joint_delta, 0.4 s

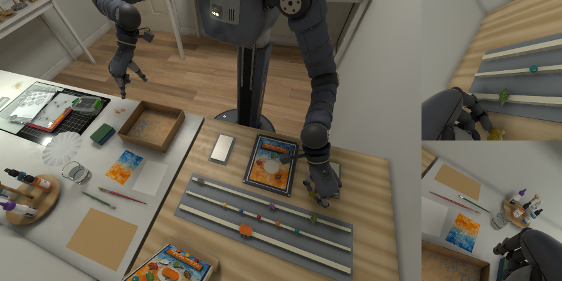R joints 78 53 -80 129 49 -86 75, 481 -167 242, 0 0 -100, 100 0 0, 65, tips 15 -8 124, 15 99 126, 6 44 74, -10 40 66, -21 39 59. L joints -12 27 21 108 2 -77 48, 396 530 29, 1 2 -100, -53 -85 -3, 9, tips 18 -29 106, 18 -63 108, 7 -43 68, -10 -41 60, -21 -40 55. Torso joints 717. Base. Camera 726 445 705, -39 -41 -83, -60 79 -11

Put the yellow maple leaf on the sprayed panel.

R500500500500500500500501t500501500i500504499m500500500r500500499l500500500 L570342425555221259724491t500497499i501505498m500499497r499499498l500499498
